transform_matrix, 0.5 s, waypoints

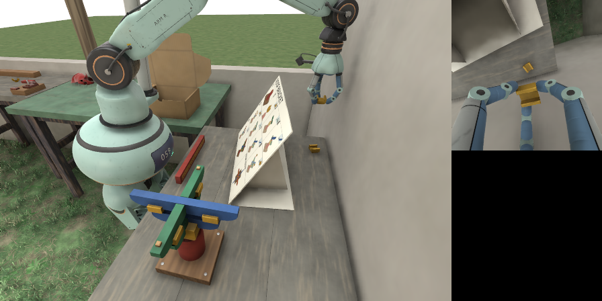R 603 208 220, 0 -1 -100, 74 68 0, 34, tips 0 -25 146, 22 12 147, -22 12 146. Base. Camera 475 -586 527, -21 79 -57, 97 24 -3
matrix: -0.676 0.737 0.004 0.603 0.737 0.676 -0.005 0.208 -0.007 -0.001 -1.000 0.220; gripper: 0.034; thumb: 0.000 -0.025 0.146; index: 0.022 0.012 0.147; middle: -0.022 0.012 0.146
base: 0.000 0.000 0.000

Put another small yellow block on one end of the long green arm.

matrix: -0.676 0.737 0.000 0.561 0.737 0.676 -0.008 0.117 -0.006 -0.006 -1.000 0.304; gripper: 0.020; thumb: 0.000 -0.017 0.144; index: 0.011 0.006 0.142; middle: -0.011 0.007 0.142
